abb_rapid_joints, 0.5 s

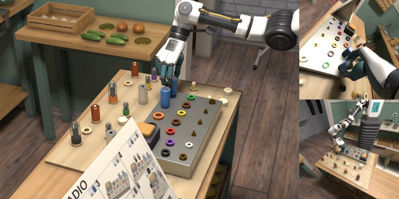R joints 36 34 61 61 -88 -69, 524 -420 124, 0 0 -100, 56 83 0, 32, tips 15 23 124, 23 70 126, 6 70 125, -10 40 66, -21 39 59. Torso joints 458. Base. Camera 636 896 882, -2 -84 -53, -100 3 0
MoveAbsJ [35.9,33.5,61.4,61.5,-87.9,-68.6], vmax, fine, tool0;
g_MoveTo 31.9;
Set_thumb [14.6,23.3,124.4];
Set_index [23.5,70.1,125.6];
Set_middle [6.4,70.3,124.9];
Set_ring [-10.0,40.2,65.9];
Set_little [-21.1,39.4,59.3];
Set_torso [458.1];
Set_base [0.0,0.0,0.0];

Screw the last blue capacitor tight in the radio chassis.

MoveAbsJ [42.9,31.8,51.0,59.8,-93.8,-82.1], vmax, fine, tool0;
g_MoveTo 25.8;
Set_thumb [14.7,25.5,124.7];
Set_index [23.7,64.7,126.0];
Set_middle [5.4,66.3,125.2];
Set_ring [-10.1,40.2,65.8];
Set_little [-21.2,39.4,58.4];
Set_base [0.1,-0.1,0.0];
